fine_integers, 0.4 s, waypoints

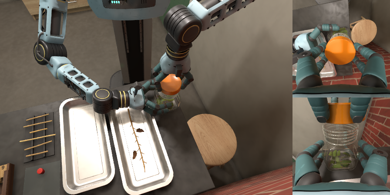R 423 111 57, -15 97 -21, 99 16 0, 79, tips 19 -48 131, 19 47 131, -19 51 131, -19 -52 131. L 422 130 143, 1 0 -100, -7 100 0, 60, tips 19 35 130, 19 -40 131, -19 -41 131, -19 35 131. Base. Camera 771 31 635, -52 2 -86, 5 100 0
42260,11139,5692,-12328,-14437,-9970,7941,1853,-4825,13112,1857,4736,13092,-1857,5113,13091,-1857,-5204,13065,42197,13047,14345,-1085,31330,-21,5959,1910,3531,13026,1857,-4048,13148,-1857,-4096,13118,-1857,3520,13096,0,0,0

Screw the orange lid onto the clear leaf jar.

42279,11136,5690,-12323,-14419,-9989,881,1853,-1366,12559,1857,-230,11799,-1857,-74,11953,-1857,89,11952,42067,13014,14177,-1059,31388,-56,4507,1829,125,11921,1857,1357,10852,-1857,1316,10818,-1857,-1412,10745,1,-3,0
